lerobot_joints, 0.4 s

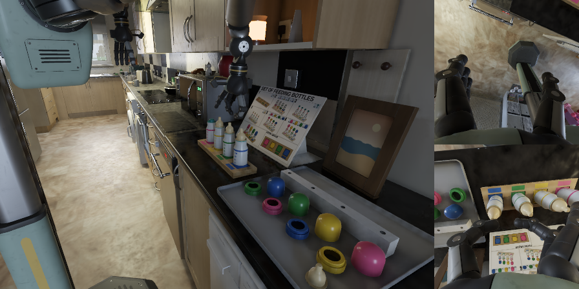R joints 107 40 -116 101 -69 13 75, 534 -213 1124, -3 9 -100, 26 96 8, 24, tips 0 -22 129, 23 102 129, 0 20 130, -23 99 133. L joints 157 62 -133 136 -85 32 -116, 364 319 1299, 0 1 -100, 0 -100 -1, 126, tips 0 76 145, 23 -74 147, 0 -74 147, -23 -74 147. Torso joints 929. Base. Camera -18 -793 1331, 59 72 -37, 77 -63 0
{"right_j1.pos": 106.7, "right_j2.pos": 40.1, "right_j3.pos": -116.5, "right_j4.pos": 100.7, "right_j5.pos": -68.8, "right_j6.pos": 13.4, "right_j7.pos": 74.9, "right_grip.pos": 19, "right_thumb_x.pos": 0.0, "right_thumb_y.pos": -21.7, "right_thumb_z.pos": 128.9, "right_index_x.pos": 23.0, "right_index_y.pos": 102.3, "right_index_z.pos": 129.0, "right_middle_x.pos": 0.0, "right_middle_y.pos": 19.9, "right_middle_z.pos": 130.3, "right_ring_x.pos": -23.0, "right_ring_y.pos": 98.7, "right_ring_z.pos": 132.6, "left_j1.pos": 157.2, "left_j2.pos": 61.8, "left_j3.pos": -133.2, "left_j4.pos": 135.5, "left_j5.pos": -84.6, "left_j6.pos": 32.2, "left_j7.pos": -116.2, "left_grip.pos": 100, "left_thumb_x.pos": 0.0, "left_thumb_y.pos": 75.7, "left_thumb_z.pos": 144.9, "left_index_x.pos": 23.0, "left_index_y.pos": -74.1, "left_index_z.pos": 146.5, "left_middle_x.pos": 0.0, "left_middle_y.pos": -74.1, "left_middle_z.pos": 146.5, "left_ring_x.pos": -23.0, "left_ring_y.pos": -74.1, "left_ring_z.pos": 146.5, "t1.pos": 928.6, "forward.pos": 0.0, "left.pos": 0.0, "turn_left.pos": 0.0}

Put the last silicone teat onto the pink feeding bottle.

{"right_j1.pos": 108.8, "right_j2.pos": 53.9, "right_j3.pos": -119.9, "right_j4.pos": 107.0, "right_j5.pos": -70.8, "right_j6.pos": 9.7, "right_j7.pos": 66.6, "right_grip.pos": 19, "right_thumb_x.pos": 0.0, "right_thumb_y.pos": -21.4, "right_thumb_z.pos": 129.4, "right_index_x.pos": 23.0, "right_index_y.pos": 102.3, "right_index_z.pos": 129.0, "right_middle_x.pos": 0.0, "right_middle_y.pos": 20.0, "right_middle_z.pos": 130.2, "right_ring_x.pos": -23.0, "right_ring_y.pos": 103.0, "right_ring_z.pos": 128.2, "left_j1.pos": 157.1, "left_j2.pos": 61.7, "left_j3.pos": -133.2, "left_j4.pos": 135.5, "left_j5.pos": -84.6, "left_j6.pos": 32.1, "left_j7.pos": -116.2, "left_grip.pos": 100, "left_thumb_x.pos": 0.0, "left_thumb_y.pos": 75.8, "left_thumb_z.pos": 144.8, "left_index_x.pos": 23.0, "left_index_y.pos": -74.1, "left_index_z.pos": 146.5, "left_middle_x.pos": 0.0, "left_middle_y.pos": -74.1, "left_middle_z.pos": 146.5, "left_ring_x.pos": -23.0, "left_ring_y.pos": -74.1, "left_ring_z.pos": 146.5, "t1.pos": 929.3, "forward.pos": 0.0, "left.pos": 0.0, "turn_left.pos": 0.0}
